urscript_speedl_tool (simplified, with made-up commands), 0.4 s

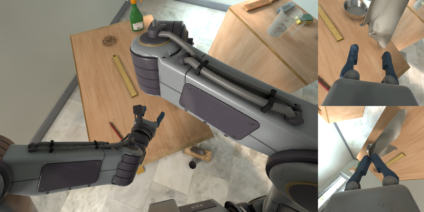R 52 326 276, 22 84 50, -26 54 -80, 1. L -24 471 155, 27 53 81, 95 0 -32, 56. Base. Camera 1503, 0 93 36, 100 0 0

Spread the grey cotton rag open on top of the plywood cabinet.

right: speedl(in_tool([-0.020, -0.001, 0.011, 0.04, 0.00, 0.07]), a=5)
right: rq_move(254)
left: speedl(in_tool([0.000, 0.000, 0.000, 0.00, 0.00, 0.00]), a=5)
left: rq_move(57)
set_base([0.000, 0.000, 0.000])
